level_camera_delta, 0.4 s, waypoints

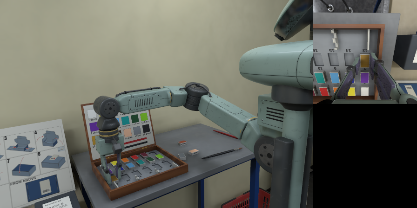R -173 387 690, -1 100 0, -87 -1 -50, 24. Base. Camera 422, -1 20 98, 100 6 0

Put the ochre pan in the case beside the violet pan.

R500498500500500499515 B500500500
